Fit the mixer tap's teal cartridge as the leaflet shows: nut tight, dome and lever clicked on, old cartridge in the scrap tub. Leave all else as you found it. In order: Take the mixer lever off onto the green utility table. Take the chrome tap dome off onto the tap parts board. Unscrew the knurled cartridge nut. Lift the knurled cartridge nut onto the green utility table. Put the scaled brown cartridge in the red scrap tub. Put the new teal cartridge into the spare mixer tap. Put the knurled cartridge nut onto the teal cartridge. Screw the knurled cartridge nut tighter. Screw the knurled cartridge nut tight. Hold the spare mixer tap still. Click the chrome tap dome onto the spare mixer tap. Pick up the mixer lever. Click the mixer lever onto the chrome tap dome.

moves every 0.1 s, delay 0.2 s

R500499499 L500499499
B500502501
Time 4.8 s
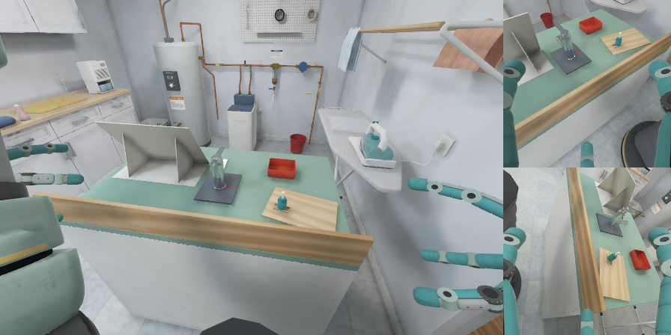C534 R562561294428545552556496583142t500418647i571541647m429541647e631593236 L409558326559551563581460456142t500582647i571459647m429459647e427486307 E526534

B502508503
L499499499 B503517505
B505527508
B506535510
B508543513
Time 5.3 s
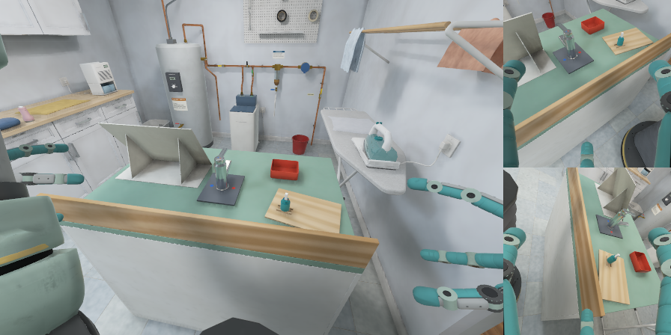C534 R562561294427545552556496583142t500418647i571541647m429541647e629593238 L409558326559551563581461456142t500582647i571459647m429459647e425487308 E526534

B509550515
B510556517
B511560518
B511564520
B511567521
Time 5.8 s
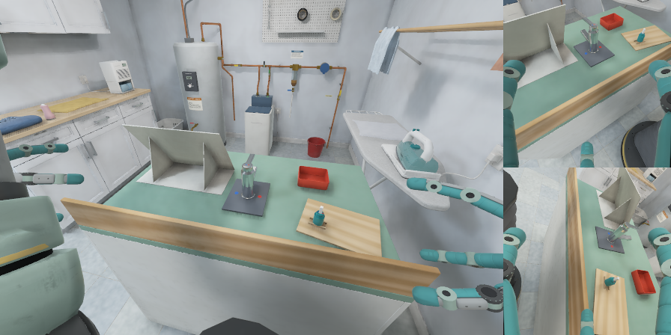C534 R562561294427545552556496583142t500418647i571541647m429541647e631593237 L409558326559551563581460456142t500582647i571459647m429459647e426486307 E526534

B511568521
B512568521
B512568521
B512566520
B511562519
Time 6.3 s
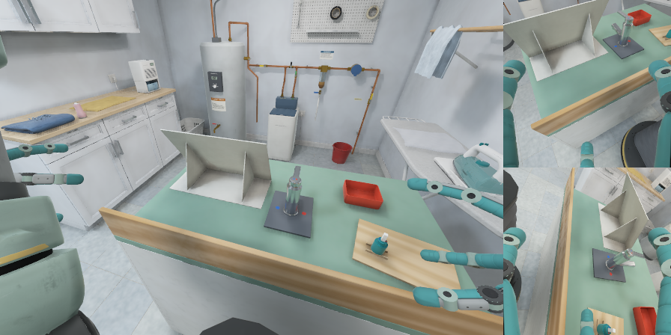C534 R562561294428546552556496583142t500418647i571541647m429541647e634593233 L409558326559551563580460456142t500582647i571459647m429459647e431486305 E526534

B510557517
B509551515
B508544514
B507537512
B505529509
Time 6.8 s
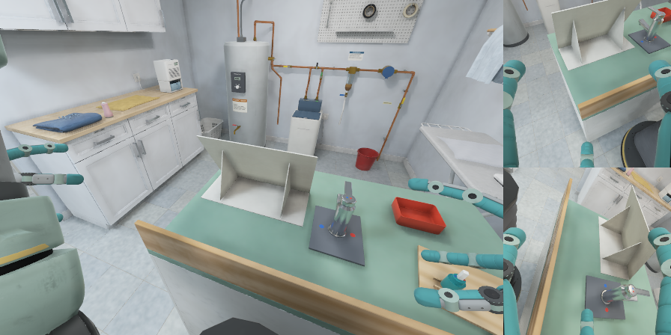C534 R563560293428546552556496583142t500418647i571541647m429541647e634593233 L410559326559551562580460456142t500582647i571459647m429459647e430486305 E526534

B504521506
B502512504
hold
R502499497
hold
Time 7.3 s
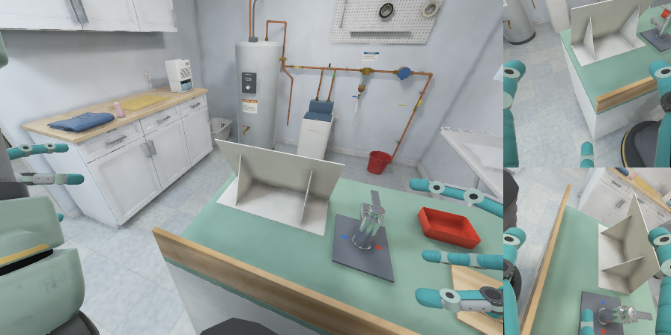C534 R563560293428546552556496583142t500418647i571541647m429541647e632593235 L410559326559551562580460456142t500582647i571459647m429459647e429486306 E526534

hold
hold
hold
hold
hold
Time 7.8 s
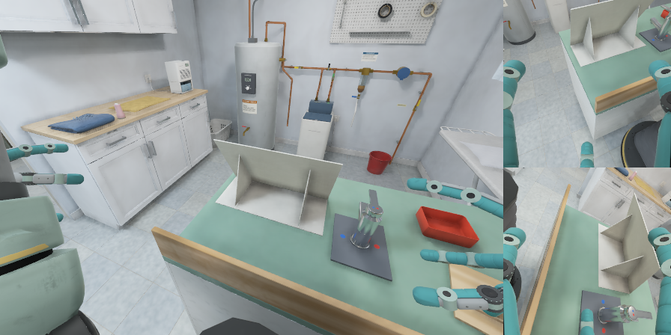C534 R562561294428546552556496583142t500418647i571541647m429541647e631593236 L409558326559551563580460456142t500582647i571459647m429459647e427486307 E526534

hold
E499500
E485501
E457504
E422508
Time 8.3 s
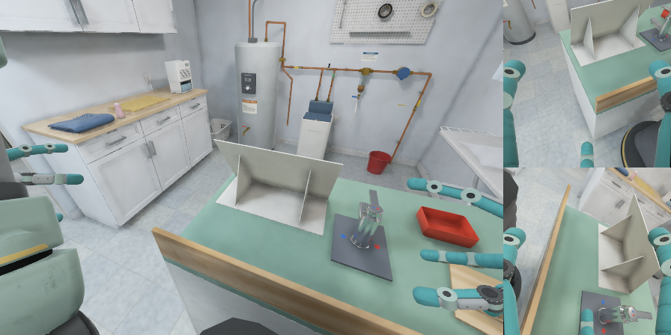C534 R562561294427545551555496583142t500418647i571541647m429541647e631593238 L408558325559551563581460457142t500582647i571459647m429459647e426486306 E526534

E390511
E370513
E364513
E376512
E403509
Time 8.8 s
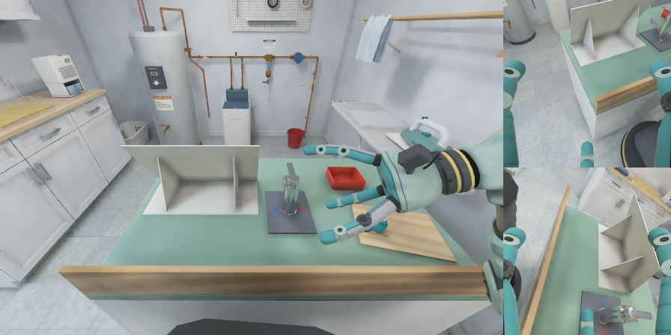C536 R526560315412545513513496599142t500418647i571541647m429541647e614592295 L375557275525551583592460497142t500582647i571459647m429459647e399485265 E499536

E440506
hold
hold
hold
hold
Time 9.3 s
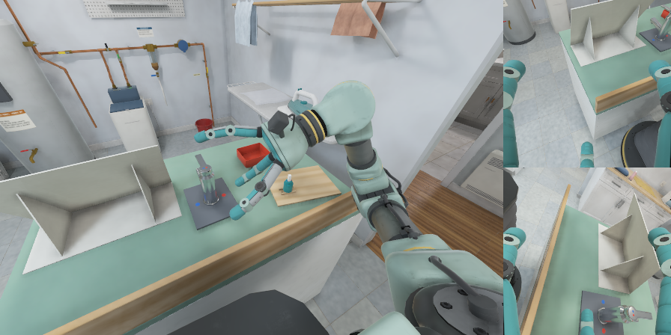C539 R489559318414545477472496596142t500418647i571541647m429541647e577591335 L367557220489551585585460534142t500582647i571459647m429459647e393485222 E476539

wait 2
R499500503495503497500t500504500i497498500m503498500
R497502507489507493500t500512500i490494500m510494500
R494504513480513487500i490494500m510494500
R491505517475517484500t500510499i491495499m509495499
R490506520471521481500t500506500i491495500m509495500
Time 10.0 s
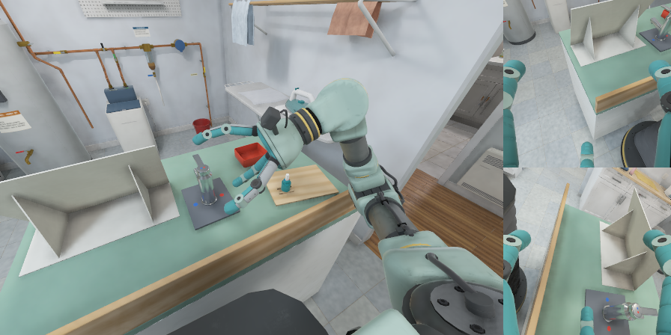C539 R488560320416549477478507597127t500428647i562536647m438536647e576589336 L367556220489551585585460535142t500582647i571459647m429459647e393485221 E475539

R489506521471522481500t500505500i490495500m510495500e485484510
R490506521471524480500t500505500i490494500m510494500e483485510
R490506521472525481500t500506500i490494500m510494500
R490506521472527481500t500508500i490494500m510494500
R490507521473527481500t500508500i490494500m510494500
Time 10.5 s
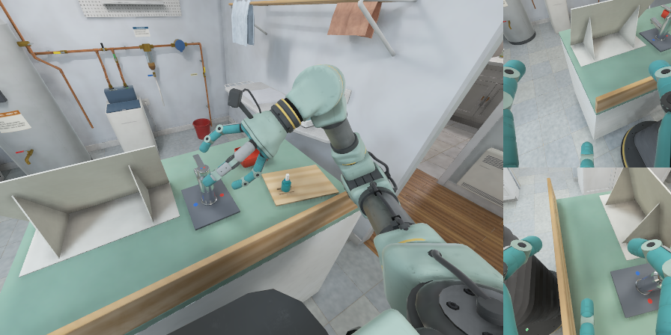C539 R484563329424562479515548587099t500438647i548528647m452528647e571583340 L368557220489551585585460535142t500582647i571459647m429459647e393485221 E475539

R490507521474528481500t500509500i490494500m510494500
R489507520475529482500t500509500i490494500m510494500
R489506520476530482500t500509500i495498500m504497500
R489506521477531482500t500511500i495497500m505497500
R490506521478532482500t500512500e480486506
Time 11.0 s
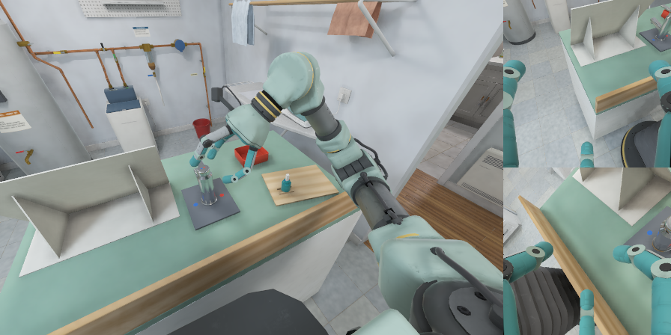C539 R480567337433572481554564554071t500450647i535520647m465520647e566577343 L368557220489551585585460535142t500582647i571459647m429459647e393485221 E475539

R490507521479533482500t500503500i494496499m506497499e477485506
R490507521480534483500t500511497i483490494m517491494
R489507521481534483500t500503499i497498499m504498499
R490506521483535484500t500502500i504503501m496502501
R490506520484535484500m491505503
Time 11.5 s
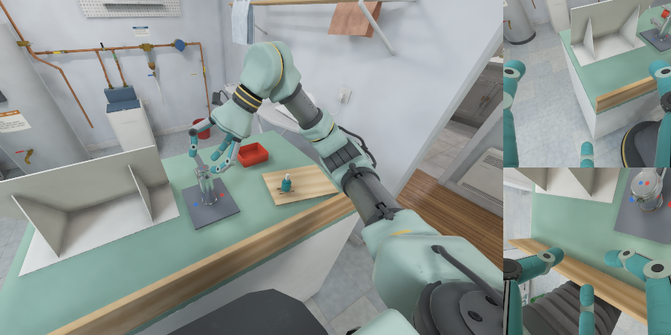C539 R475570347447583485585553496041t500466645i522513644m478513644e556569346 L368556220489551585585460535142t500582647i571459647m429459647e394484221 E475539

R490506520485536484500
R489507520485537485500e483479502
R490507521486538485500e483475502
R490507521488538485500i501500500e483475501
R491508520489538485500e482477501
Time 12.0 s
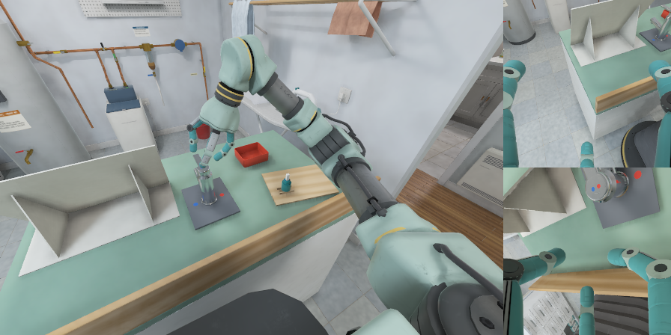C539 R471573355459590488580530448056t500464646i530518646m469518647e550564347 L368556220489551585585460535142t500582647i571459647m429459647e394485221 E475539

R491508518490539486500e481476499
R491508517491539486500
R492508517493540487500e477480498
R492509516494540487500e475482497
R493509516495541487500e475482496
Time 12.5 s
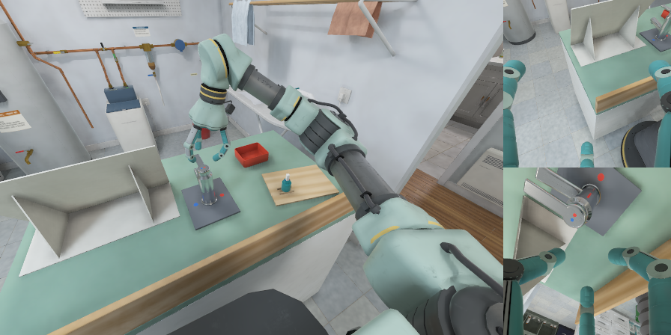C539 R467578363474596492544505410056t500464646i531518646m469518647e543554347 L368557220489551585585460535142t500582647i571459647m429459647e393485221 E475539

R493510514496541488500e475486495
R493510514498541488500e473485494
R494511513499541488500e472488493
R494510512500540489500e473487492
R496509509501535491500
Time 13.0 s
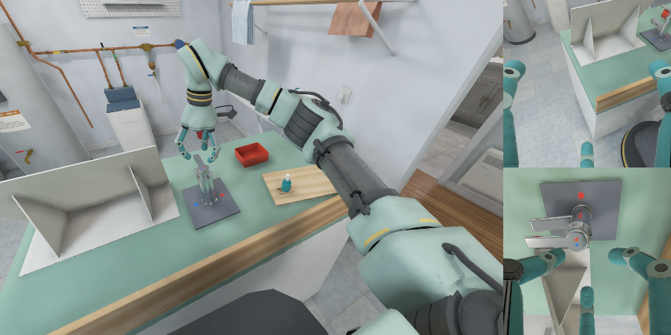C539 R464583370490599497481495402056t500464646i531518646m469518647e531546345 L368557220489551585585460535142t500582647i571459647m429459647e394485221 E475539

R497508507501528493500
R499504504501517495500
hold
hold
R502499499
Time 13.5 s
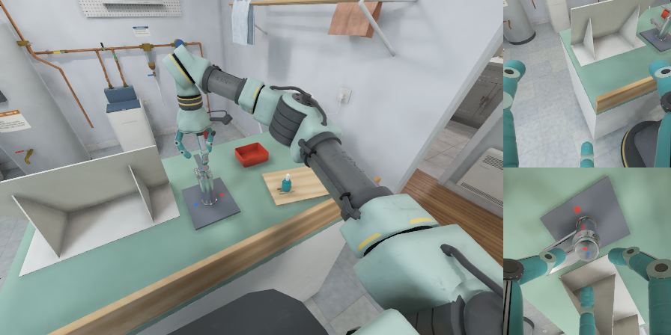C539 R462586374500600500447500415056t500464646i531518646m469518647e524543343 L368557220489551585585460535142t500582647i571459647m429459647e394484221 E475539

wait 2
R502507499
R502516499500501501500
R502528499
R502534499
R502531499
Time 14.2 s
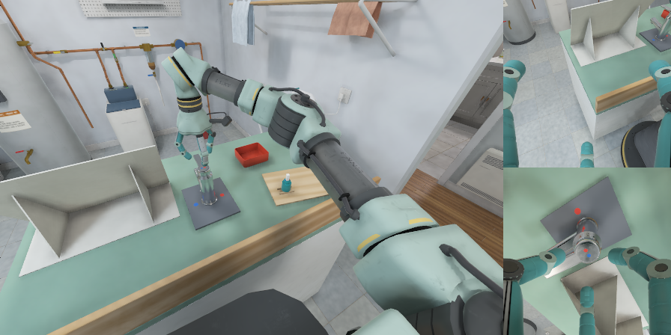C539 R462589374500600500447500415056t500464646i531518646m469518647e525547343 L368557220489551585585460535142t500582647i571459647m429459647e394484221 E475539

R502524499
R501513499
hold
hold
hold
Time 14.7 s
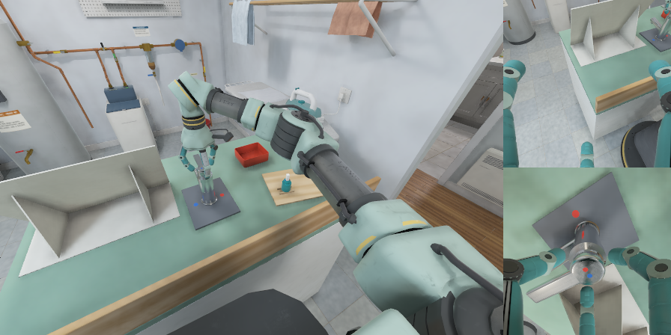C539 R462600373500600500446500416056t500464646i531518646m469518647e526553344 L368557220489551585585460535142t500582647i571459647m429459647e394484221 E475539

R502499499
hold
Rt500504500i496498500m505497500
hold
Rt500504500i496498500
Rt500504500i496498500m505497500
Rt500504500i496498500m505497500
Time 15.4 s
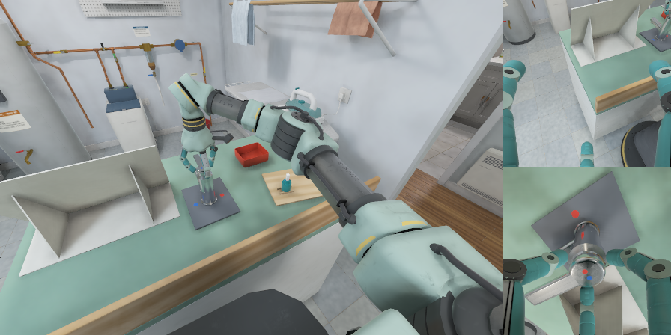C539 R462600373500600500446500416048t500468646i528516646m473515647e526554344 L368557220489551585585460535142t500582647i571459647m429459647e394484221 E475539

Rt500504500i496498500
Rt500504500i496498500m501500499
Rt500504500i499499500m500500499
Rt500504499i494496498m507496497
Rt500513495i482489492m520488491
Rt500518492i475485487m527484486
Rt500518492i476486487
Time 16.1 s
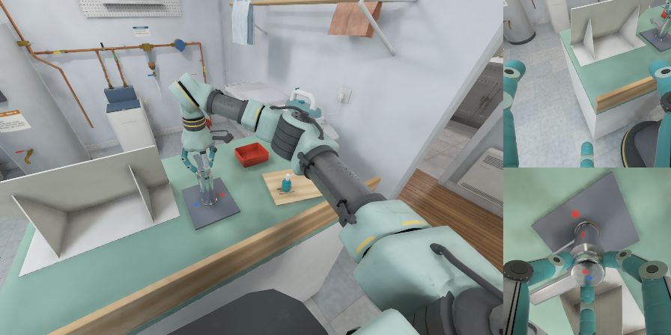C539 R462600373500600500446500416037t500474646i523513646m477513646e526554344 L368557220489551585585460535142t500582647i571459647m429459647e394484221 E475539

R502498499m524486487
R502496499
R502492499
R502487499i477487487
R502480499t500520490i474485484m527484484
R502474499t500522490i472484483m529484483
R502476498
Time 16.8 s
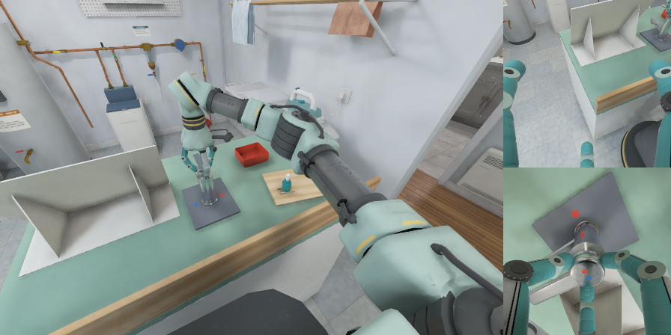C539 R463598373500600500446500416036t500474646i522513646m478513646e526553344 L368557220489551585585460535142t500582647i571459647m429459647e394484221 E475539

R501480499
R501486499t500524488i470483481m531482480
Rt500525487i468482479m533481478
hold
R502497499
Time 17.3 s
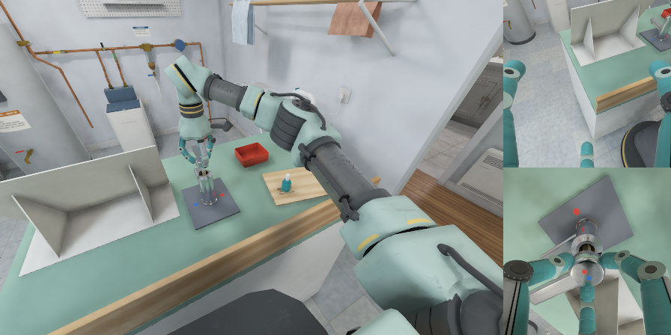C539 R462591373500600500446500416035t500474646i522513646m478513646e525547343 L368557220489551585585460535142t500582647i571459647m429459647e394484221 E475539

hold
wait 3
R502498499
R503498499
hold
hold
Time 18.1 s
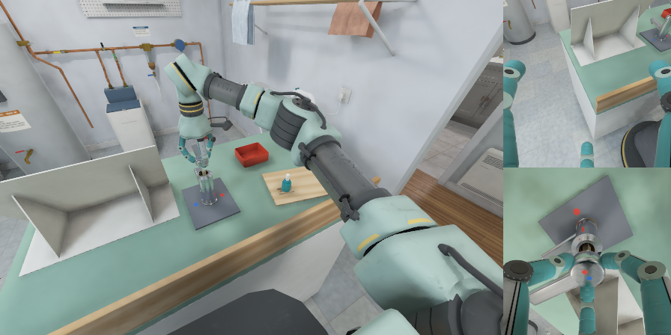C539 R463590373500600500446500416035t500474645i522513646m478513646e525546343 L368557220489551585585460535142t500582647i571459647m429459647e394484221 E475539

hold
R511498503
R522500508
R540503517
R553508524
R561516528
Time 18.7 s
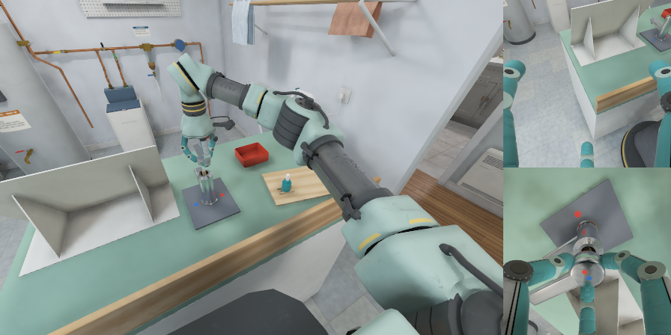C539 R467590375500600500446500416035t500474645i522513646m478513646e531546345 L368557220489551585585460535142t500582647i571459647m429459647e394484221 E475539

R561524528e543521506
R555536525e538528504
R546546520
R534555515501499499500
R523560510
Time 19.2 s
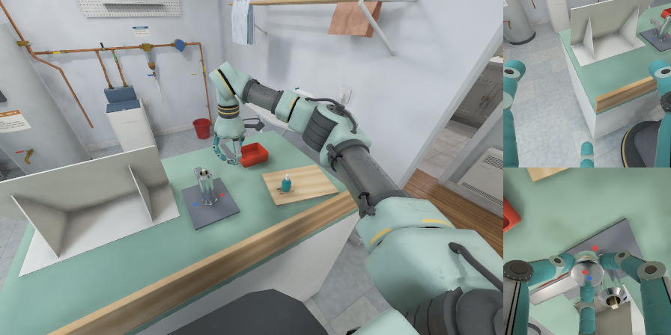C539 R489599386499600500446499416035t500474645i522513646m478513646e548555347 L368556220489551585585460535142t500582647i571459647m429459647e393484221 E475539

R513563505
R506561502
R503553500
R501541499
R501527499
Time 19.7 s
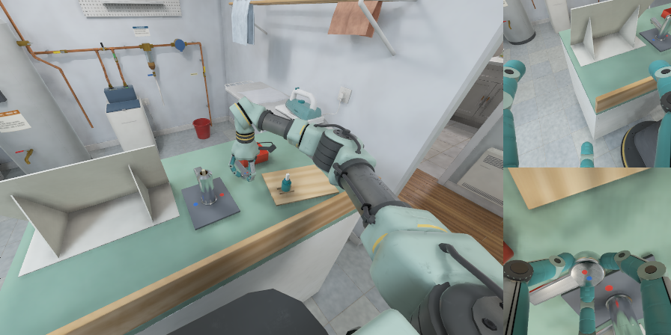C539 R496622390500600500447500415035t500475645i522513646m478513646e552567346 L368556220489551585585460535142t500582647i571459647m429459647e394484221 E475539

R501516499
hold
hold
hold
hold
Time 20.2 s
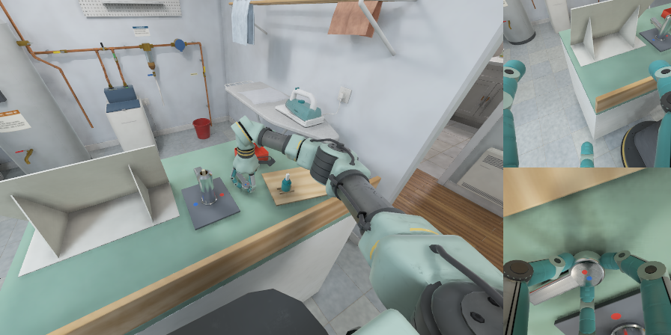C539 R497634390500600500447500415035t500475645i522513646m478513646e552574345 L368556220489551585585460535142t500582647i571459647m429459647e394484221 E475539

Rt500513495i483490492m518489492
Rt500499500i499500500m501500500
Rt500499500i501501500m499501500
R501497499t500498500i502501500m498501500
R501491499500501500500t500497500i503501500m498501500
R501482499500502500500t500492500i507504500m493504500
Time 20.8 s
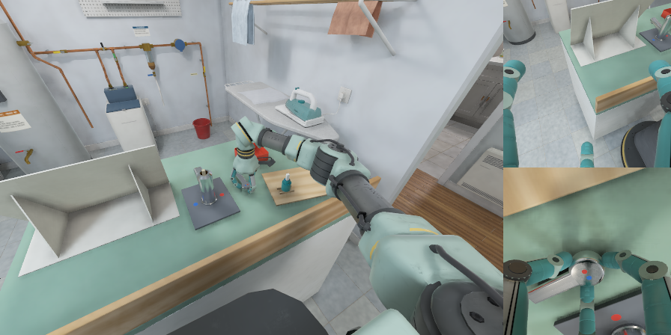C539 R497634390500600500447500415040t500472646i524514646m476514647e552574345 L368556220489551585585460535142t500582647i571459647m429459647e394484221 E475539

R501466498500506500500t500489500i510505500m490506499
R500450498500510501500
R497437497500515501500m495503500
R492431494500518500500
R484431490500520500500
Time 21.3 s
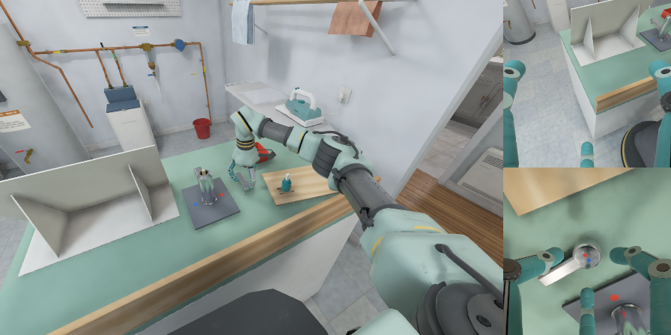C539 R496623389500600501441500419062t500461646i533519646m467519646e552569346 L368556220489551585585460535142t500582647i571459647m429459647e394484221 E475539

R475434486500521500500
R465440481499521500500t500500501
R457447478499521500500
R449458474500521500500e454468494
R446470472500521500500
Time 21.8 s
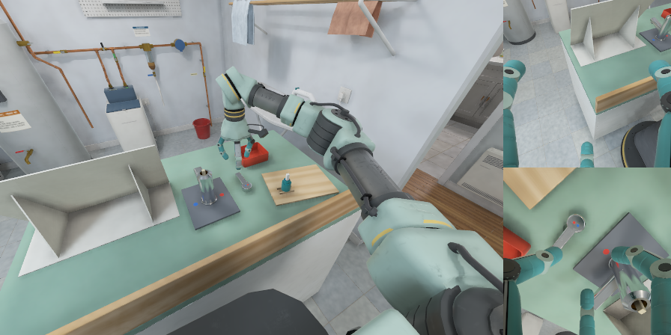C539 R485595384500600500419500442064t500460647i534520646m465520647e543551347 L368556220489551585585460535142t500582647i571459647m429459647e394484221 E475539

R449488473500519500500
R456506477500516500500
R469525483500511501500
R482536490500506501500
R492538495500503501500
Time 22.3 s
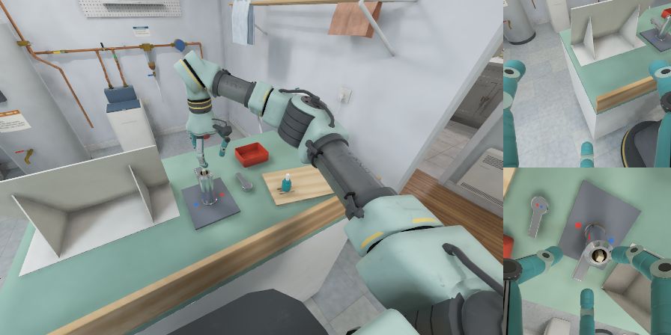C539 R465591374501600500407501464064t500460647i534520646m465520647e527547344 L368557220489551585585460535142t500582647i571459647m429459647e394484221 E475539

R498534498
R500525499
R501517499
hold
R502504499
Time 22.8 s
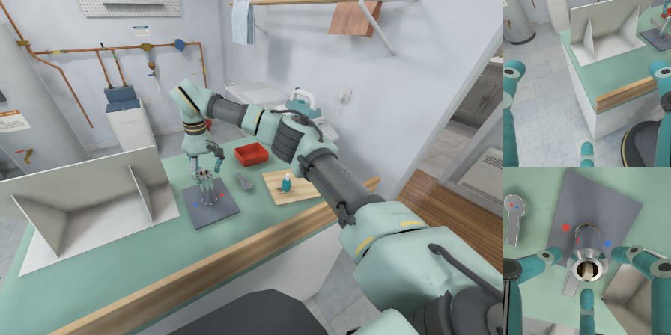C539 R463604373500600500406500467064t500460647i534520646m465520647e526556344 L368556220489551585585460535142t500582647i571459647m429459647e394484221 E475539

hold
hold
hold
Rt500505500i497498500m504498500
Rt500506500i496498500m504497500
Rt500506500i496498500m504497500
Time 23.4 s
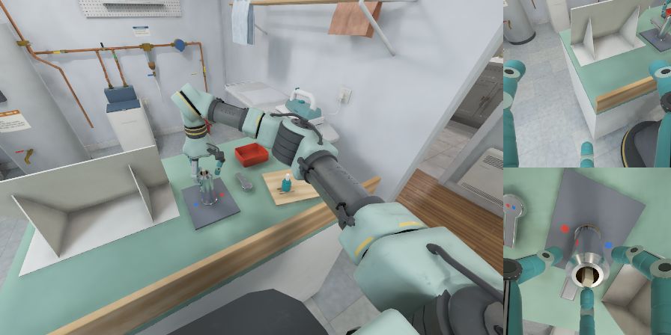C539 R463606373500600500406500467064t500460647i534520646m465520647e527557344 L368556220489551585585460535142t500582647i571459647m429459647e394484221 E475539

Rt500506500i496498500m504497500
Rt500506500i496498500m505498500
Rt500506500i496498500m505498500
Rt500501500i496498501m501500500
Rt500502499i499500500m502499499
